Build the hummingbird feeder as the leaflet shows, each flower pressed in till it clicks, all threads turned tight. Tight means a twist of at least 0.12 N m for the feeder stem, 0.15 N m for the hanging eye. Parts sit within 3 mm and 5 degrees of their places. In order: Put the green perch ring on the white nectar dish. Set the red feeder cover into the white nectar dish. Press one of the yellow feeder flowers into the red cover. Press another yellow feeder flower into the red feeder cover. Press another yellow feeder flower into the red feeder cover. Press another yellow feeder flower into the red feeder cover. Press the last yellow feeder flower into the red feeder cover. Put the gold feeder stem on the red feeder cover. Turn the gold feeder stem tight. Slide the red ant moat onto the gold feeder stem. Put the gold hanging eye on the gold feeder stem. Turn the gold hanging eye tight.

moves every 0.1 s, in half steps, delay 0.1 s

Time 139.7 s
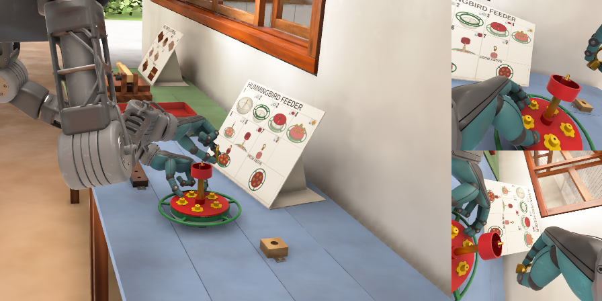C518 R497608574576565499526470592007t516529624i516558626m506544568r490541561e453572461 L486641595545563436414510450052t516486624i524420625m506420625r490460566e360579611

R460510543461468489500
R474518527469474491500
R487518513478482495500
R496514500486490497500
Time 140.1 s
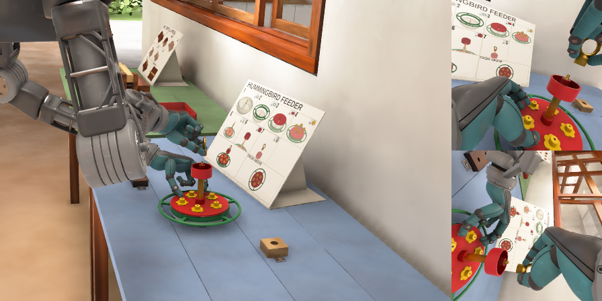C518 R490609582582558501503494600007t516529624i516558626m506544568r490541561e458574468 L486641595545563437414511450052t516487624i524420625m506420625r490460566e360579611

R497508499493494500500 Lt492504500
hold
hold
R499500498
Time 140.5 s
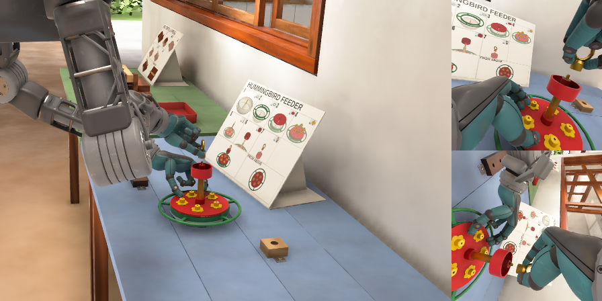C518 R489611583582557502498500600007t516529624i516558626m506544568r490541561e459573468 L486641595545563437414511450052t516487624i524420625m506420625r490460566e360579611

Lm497497501
R499502498
R498508501504500500500
R500512504509500499500
R499512503
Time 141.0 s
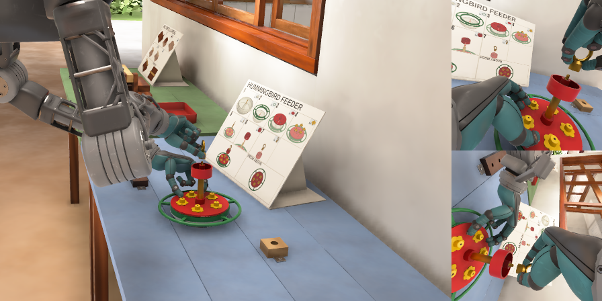C518 R489612583582557503498498600007t516529624i516558626m506544568r490541561e459573468 L486641595545563436414510450052t516486624i524420625m506419625r490460566e360579611

R498508501504500500500
R497506499
R498508497
R498508497
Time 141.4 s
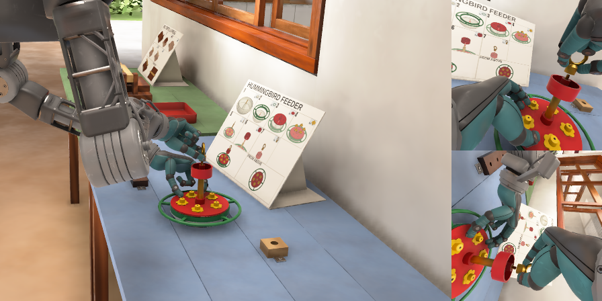C518 R490613584583556504498495600007t516529624i516558626m506544568r490541561e458574468 L486641595545563436414510450052t516486624i524420625m506419625r490460566e360579611

R498508497
hold
hold
R499502498
hold
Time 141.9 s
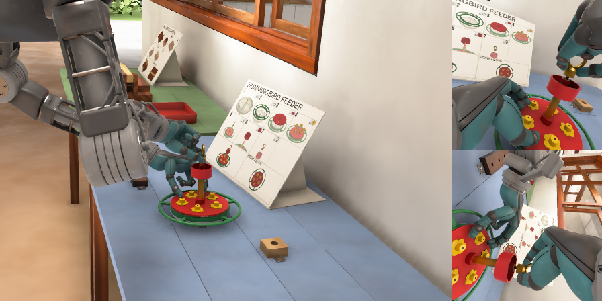C518 R490614584583556504498495600007t516529624i516558626m506544568r490541561e458574468 L486641595545563436414510450052t516486624i524420625m506419625r490460566e360579611

hold
R497502499
R497506499499500498500 Lm497498501
hold
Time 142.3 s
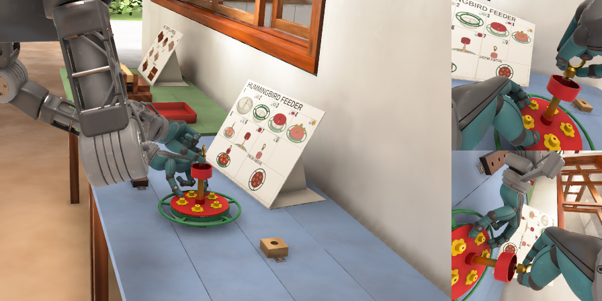C518 R490615584583556504498495600007t516529624i516558626m506544568r490541561e458574468 L486641595545563436414510450052t516486624i524420625m506419625r490460566e360579611

R498506497
Lm497498502
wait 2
Rt501503500i500498500
Rt500494502i500511502m500496509
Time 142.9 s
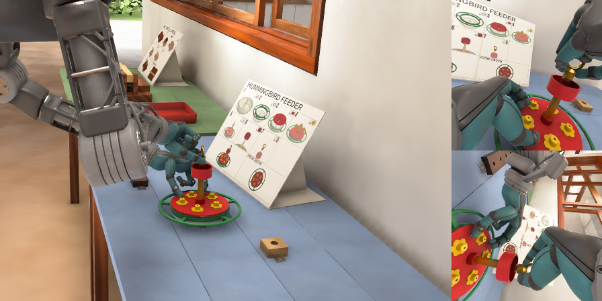C518 R489615584583556504498496600007t515529624i516558626m506544568r490541561e458574469 L486641595545563436414510450052t516486624i524420625m506420625r490460566e360579611

Rt500482503i503525503m498510538r500499502
Rt500468500i505537500m499540553r500499504 Lm497498501
Rt500466497i505534497m499556544r500499505
Ri506522496m500548521
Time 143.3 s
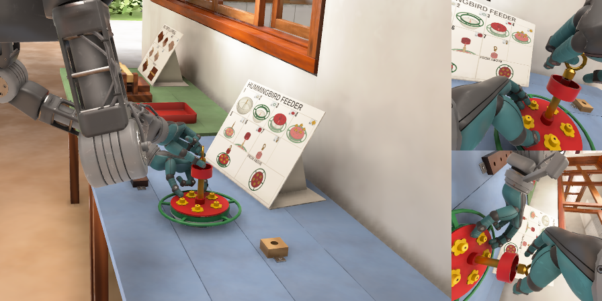C518 R489616584583556504498496600055t515506626i519589628m504562615r490540564e458574468 L486641595545563436414510450052t516486624i524420625m506419625r490460566e360579611

R500502500t500488497i504511497m502529503
Rm501514499
Rm501507499
Rt500499500
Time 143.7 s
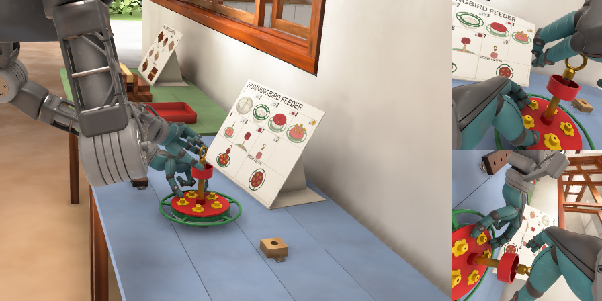C518 R490616584583556504498496600096t515489623i524604625m506605626r490540566e458574469 L486641595545563436414510450052t516487624i524420625m506419625r490460566e360579611

hold
Lm497499501
hold
R497494499t500514502i500491501m500491500 Lt491505499
R496480498498498501500t500516501i500489500m500488499
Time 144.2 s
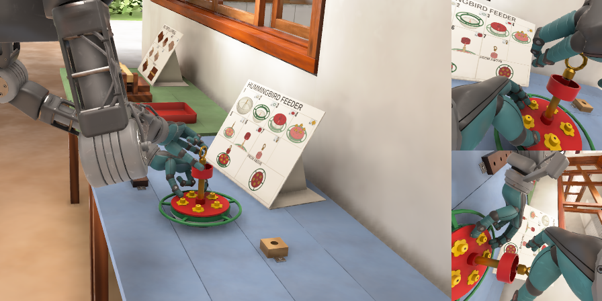C518 R490616584583556504498496600096t515488623i524604625m506606626r490540566e458574469 L486641595545563436414510450052t516487624i524420625m506419625r490460566e360579611

R498472497490488503500t500514501m500489500
R500480496478470506500t500510500i500497498m500488500 Lm497500502
R501492495467456511500t500513500i500492499m500488500
R501498495462450511500t500512500i500488500m500488500
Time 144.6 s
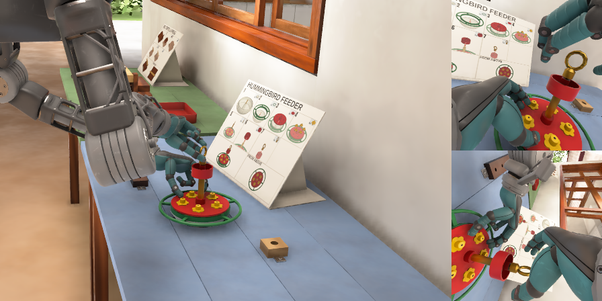C518 R489612584581558508488502599072t515505625i524592625m506592625r490540566e463572467 L486641595545563436414510450052t516487624i524420625m506419625r490460566e360579611

R501498495461448512500t500510500i500488500m500488500 Lt491504500
R500498496462448514500t500509500i500488500m500488500
R502498496460448515500t500499500i500499500m500499500 Lt491503500
R502498496460448515500t501513497i500492499m500494498r500500498
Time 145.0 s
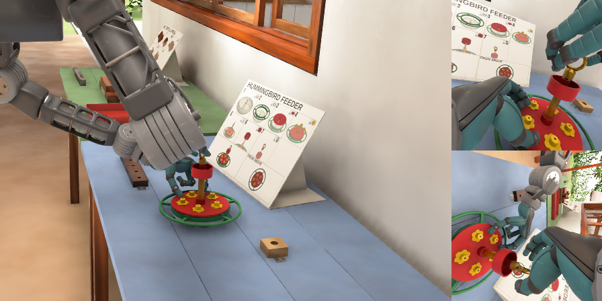C518 R490611583571567519454525585044t515518625i524578625m506576625r490540566e482561467 L486641595545563437414511449053t516487624i524420625m506420626r490460566e360579611

R502498496462450514500t500503500i500495500m500496500r499500500
R501498497462450514500t500503500i500495500m500496500r500500501
R501498497459448513500t500504500i500497500m500498500r500500501
R502498499459448513500t501521494i499490498m500491497r500501498
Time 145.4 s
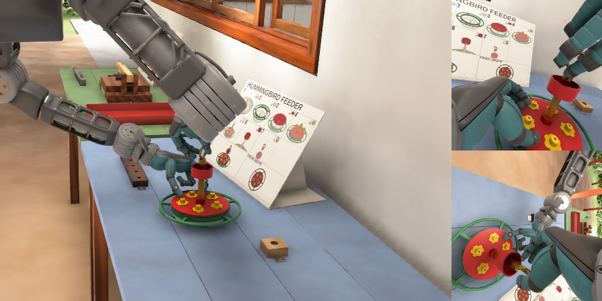C518 R490611583557579522426539554032t515524624i524571625m506571625r490540566e496551474 L486640595545563437414510449052t516487625i524420625m506420626r490460566e360579611

R502498499460448515500t500499500i500499500m500499500r500500499 Lt491503499m496499500
R500500500460448515500m500502501r500500501
R498500501461448512500t499487503
R498500501461448512500t499494501r500500501 Lm497499501
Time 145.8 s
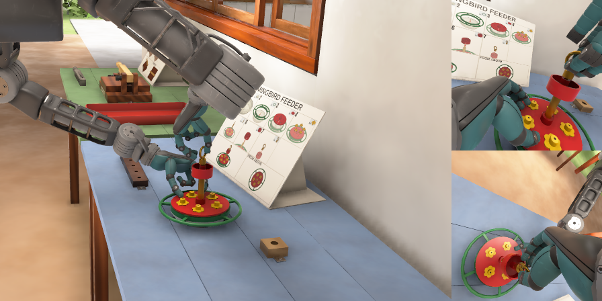C518 R490611583542589518409540512025t516528623i523568625m506569624r490540565e503545488 L486641595545563436414510450052t516487624i524420625m506419625r490460566e360579611

R500498500465458512500t500498500
R500498500478476506500
Rt500501500
hold
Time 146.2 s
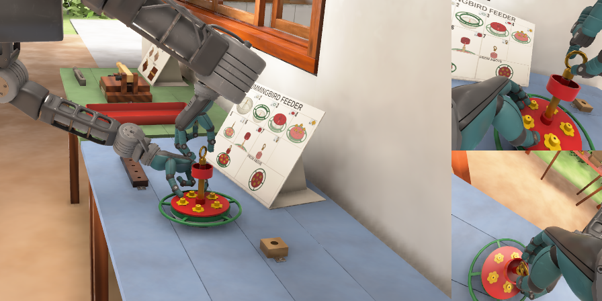C518 R490611583532595508408533477032t515523624i524570625m506570625r490540566e504542501 L486641595545563436414510450052t516487624i524420625m506419625r490460566e360579611

hold
R494512490 Lt491503499
R490520480 Lt491503500m497500502
R487518475
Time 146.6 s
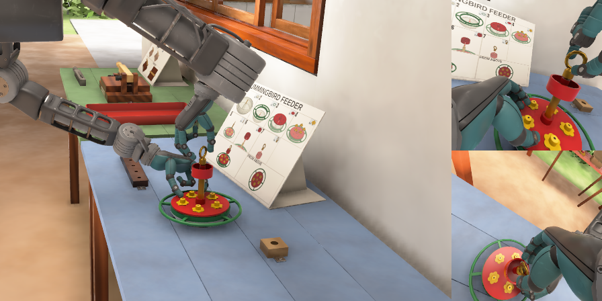C518 R490611582532595508408533477032t515524624i524570625m506570625r490540566e504543501 L486641595545563436414510450052t516487624i524420625m506419625r490460566e360579611

R485506479 Lt491502500
R482502485
R478502490
R476502498
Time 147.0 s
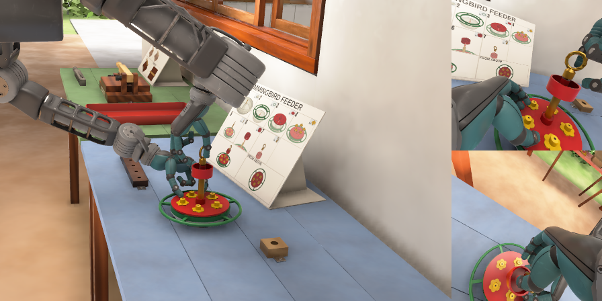C518 R487613578532594508408533477032t515524624i524570625m506570625r490540566e503544498 L486640595545563436414510450052t516487625i524420625m506420625r490460566e360579611

R476502503
R476500510
R479500515
R487500522t498504499
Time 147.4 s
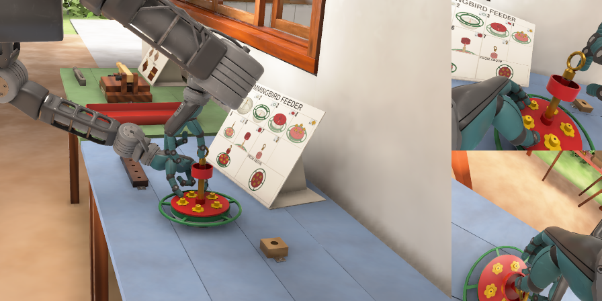C518 R483613579532595507408533477034t517521625i524570625m506570625r490540566e503545499 L486640595545563436414510450052t516487625i524420625m506420626r490460566e360579611

R496500524
R505500523t496502499 Lt491502499m498499501
R511502519t495500500
R518502515t496498500
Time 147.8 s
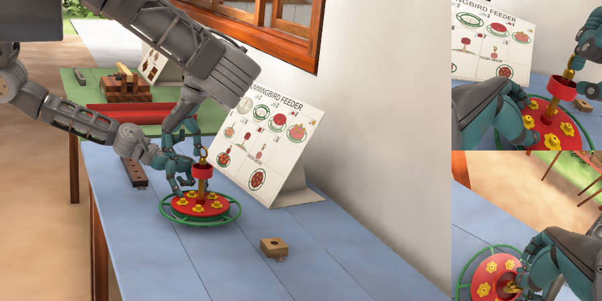C518 R482613582532595507408533477029t517526624i524570625m506570625r490540566e502545503 L486640595545563436414510450052t516487625i524420625m506419626r490460566e360579611

R522500510t497496501 Lt491503499m497500501
R524500502t499495501
R522500494t500494501 Lm497501501
R518502487t501495501 Lt491503499
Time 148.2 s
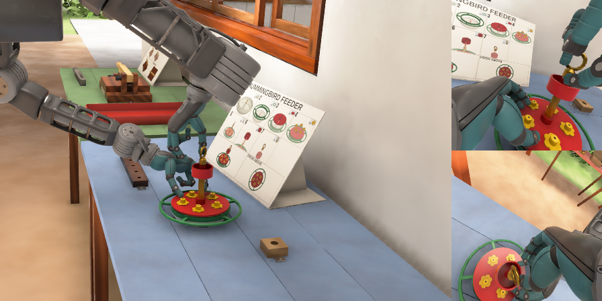C518 R486613585532595508408533477029t512526624i524570625m506570625r490540566e502545505 L486641595545563437414510450052t516486624i524420625m507419625r490460566e360579611

R515502482t502495501
R507502477
R501502474t504497500
R493502476t504499500
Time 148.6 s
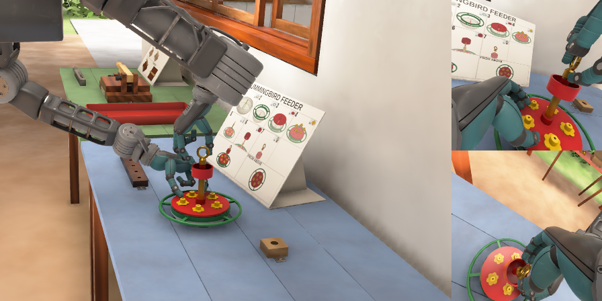C518 R489613582532594508408533477034t512521625i524570625m506570625r490540566e503544502 L486641595545563437414511449052t516487624i524420625m507419625r490460566e360579611

R487502478t505501500
R480502482t504503500 Lm497501501
R476502487t503504500 Lt491502500
R473502498t502505499
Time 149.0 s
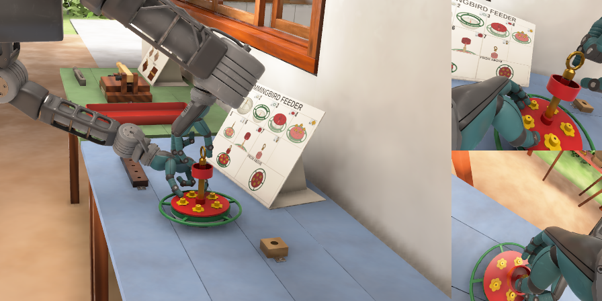C518 R488614578532594507408533477037t515518625i524570625m506570625r490540566e503544498 L486641595545563437414511449053t516487624i524420625m507420625r490460566e360579611

R474502504t501506499
R477500509t500507499
R480500514t499506499e500498516 Lt491501499
R488502519t497506499
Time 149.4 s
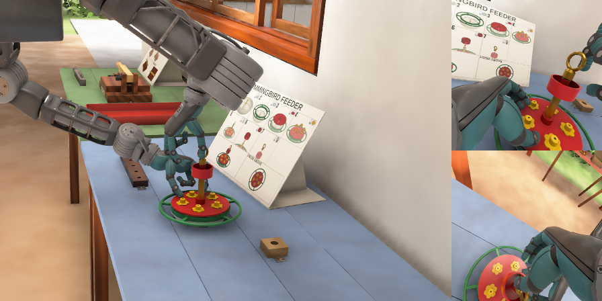C518 R483614579532595507408533477034t518521624i524570625m506570625r490540566e502545499 L486641595545563436414510450052t516487624i524420625m507419625r490460566e360579611

R495500522
R502502522t495502500 Lm496501501
R508502521t495499500
R517500516t495497501
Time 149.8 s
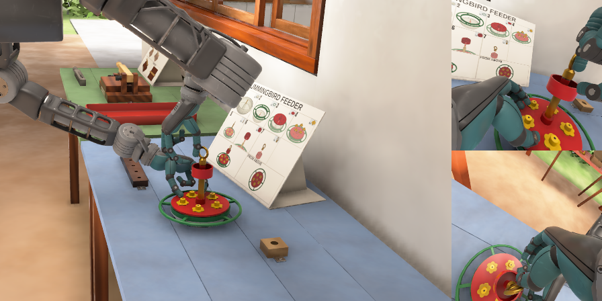C518 R482614583532595507408533477027t518528623i524570625m506570625r490540566e502545503 L486641595545563437414510450052t516487624i524420625m507419625r490460566e360579611

R521500511t496495501 Lt491501500
R524500502t498494501
R523502495t499494501
R521502488t501494501
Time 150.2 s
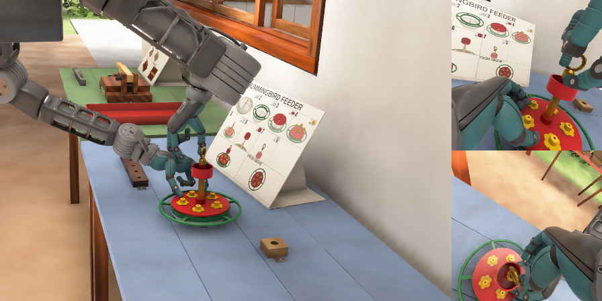C518 R485614585532595507408533477027t513528624i524570625m506570625r490540566e502544505 L486641595545563437414511450052t516486624i524420625m506419625r490460566e360579611

R515502482t502494501 Lm497502500
R507502477
R502502476t504497500 Lm497503500
R494502475 Lm497503501
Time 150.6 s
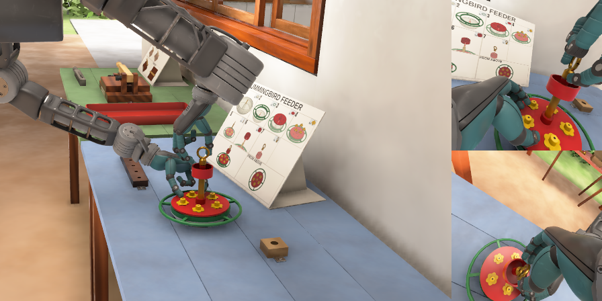C518 R489614583532594508408533477034t511521625i524570625m506570625r490540566e503544502 L486641595545563436414510450052t516486624i524420625m506419625r490460566e360579611

R488502477t505501500 Lt491502500
R481502481t504503500
R478502487t504504500
R474502495t502505499
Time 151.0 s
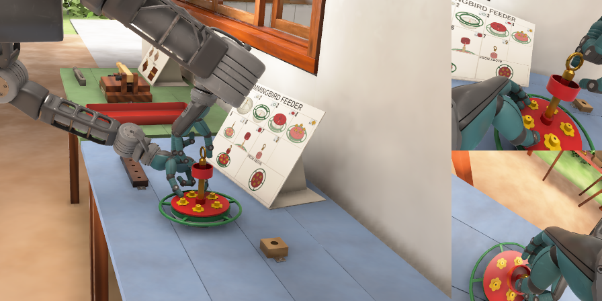C518 R488614579532594508408533477037t515518625i524570625m506570625r490540566e503544498 L486640595545563436414510450052t516487625i524420625m506420625r490460566e360579611

R474502499t501506499 Lt491502499
R475502506t500507499
R479500512t499507499
R484500519
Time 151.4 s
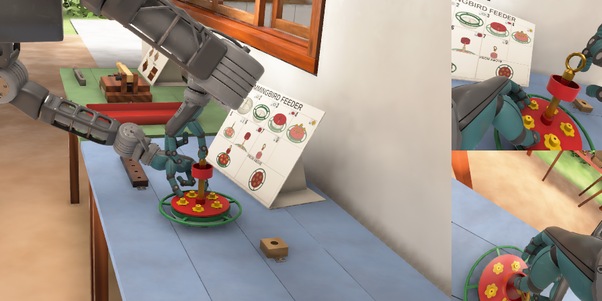C518 R484614578532594507408533477034t518521624i524570625m506570625r490540566e503545498 L486640595545563436414510450052t516487625i524420625m506420625r490460566e360579611

R492500521t497504499 Lt491501499
R500500523t496502500 Lm497502500
R508500521t495500500
R515502517t496498501
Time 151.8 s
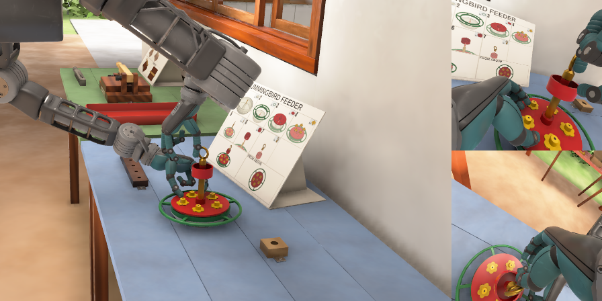C518 R482614582532595507408533477027t518528623i524570625m506570625r490540566e502545502 L486641595545563436414510450052t516487624i524420625m506419625r490460566e360579611

R521502511t496496501
R523502503t497494501
R521500496t499493501
R519500489t500493501 Lm497503501
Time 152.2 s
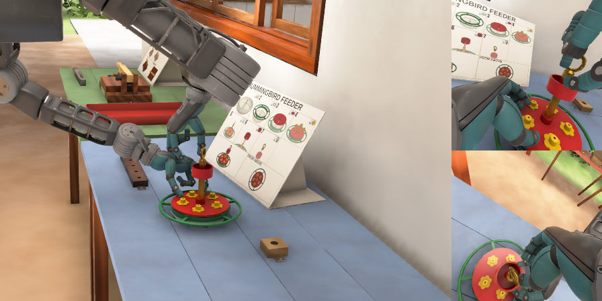C518 R485614585532595507408533477027t513528624i524570625m506570625r490540566e502545505 L486641595545563436414510450052t516486624i524420625m506419625r490460566e360579611

R517502482t502494501
R512502477
R504502476t504496500
R494502475t504498500
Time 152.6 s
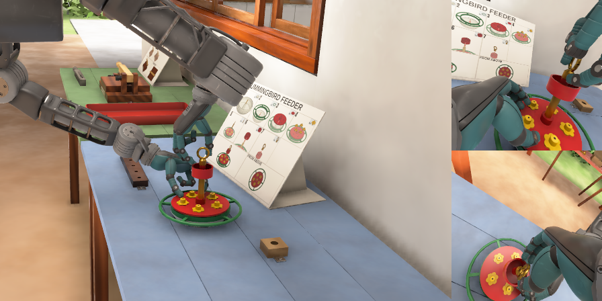C518 R489614583532594508408533477034t512521625i524570625m506570625r490540566e503544502 L486641595545563436414510450052t516487624i524420625m506419625r490460566e360579611

R488502477t504500500 Lm497503500
R481502481t504503500 Lm498503501
R477502486t504505499
R474502492t503506499
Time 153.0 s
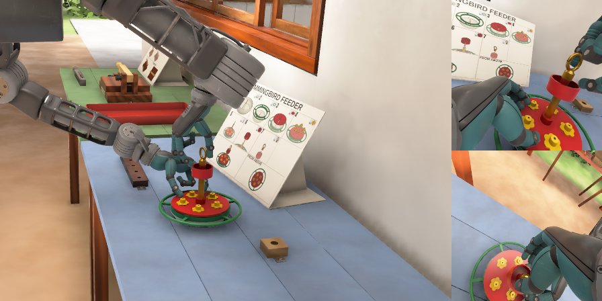C518 R488614579532594508408533477037t515518625i524570625m506570625r490540566e503544498 L486641595545563436414510450052t516487624i524420625m506419625r490460566e360579611

R474502499t502506499
R476502507t500506499 Lm497503501
R478502513t499506499
R484502517t498506500
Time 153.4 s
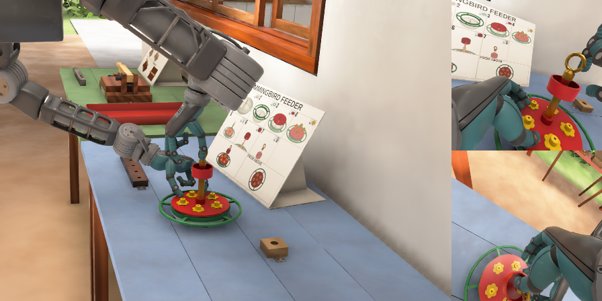C518 R484614578532595507408533477035t518520624i524570625m506570625r490540566e503545498 L486641595545563437414510450052t516487624i524420625m506420625r490460566e360579611

R490500518t497505500
R495500515t495503500
Rt495501500 Lt491500499
Rt495498500
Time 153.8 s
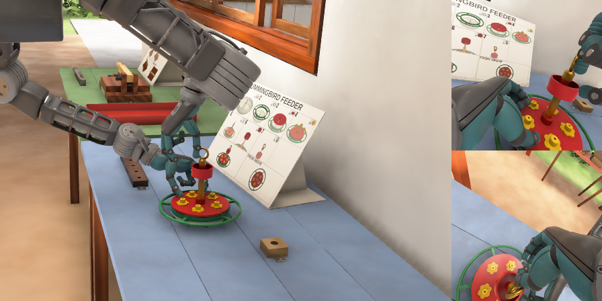C518 R481614582532595507408533477028t518527624i524570625m506570625r490540566e502546502 L486641595545563437414510450052t516487624i524420625m506420625r490460566e360579611

Lt490500500m497503500
Rt496496500
Rt497495500
Rt498495501
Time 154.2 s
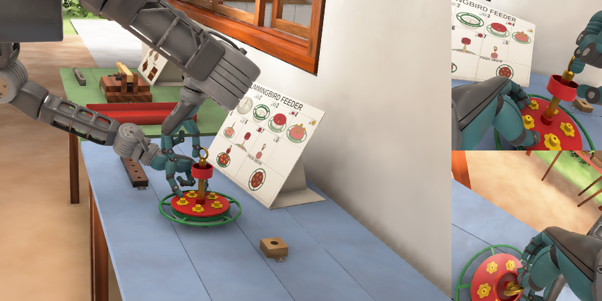C518 R481614582532595507408533477027t515528624i524570625m506570625r490540566e502546502 L486641595545563437414510450052t516487624i524420625m506419625r490460566e360579611

Rt499495501
R501500502t499494501
R506500510
R511500514t500494500
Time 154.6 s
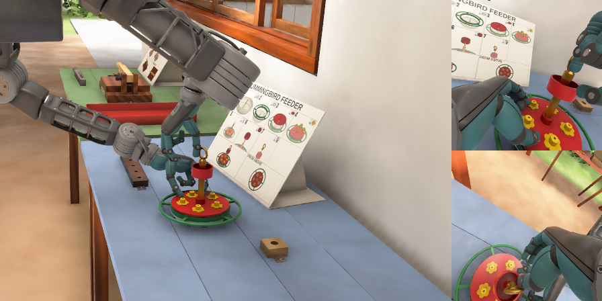C518 R481614582532595507408533477030t513526624i524570625m506570625r490540566e502546502 L486641595544563436414510450052t516486625i524420625m506419625r490460566e360579611

R515500514
R517502509
R520502502t501495501 Lt490501499
R520502495 Lm497504500
